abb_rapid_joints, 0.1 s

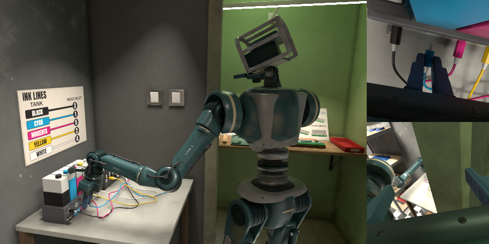R joints 60 36 -5 114 -59 81 -13, 355 -125 564, -2 99 -14, 100 2 0, 110. L joints -9 41 50 78 31 -86 6, 260 711 52, 17 23 -96, 79 -61 -1, 13. Torso joints 491. Base. Camera -764 759 570, 89 -42 -18, -43 -90 1
T_ROB_R: MoveAbsJ [59.6,35.8,-4.5,113.9,-58.5,81.2,-13.0], vmax, fine, tool0;
T_ROB_R: g_MoveTo 110.0;
T_ROB_L: MoveAbsJ [-9.0,40.6,49.5,77.8,31.0,-86.4,6.4], vmax, fine, tool0;
T_ROB_L: g_MoveTo 12.6;
Set_torso [491.0];
Set_base [0.0,0.0,0.0];

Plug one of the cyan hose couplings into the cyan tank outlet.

T_ROB_L: MoveAbsJ [-8.5,41.6,49.5,76.0,31.5,-86.1,5.4], vmax, fine, tool0;
T_ROB_L: g_MoveTo 0.5;
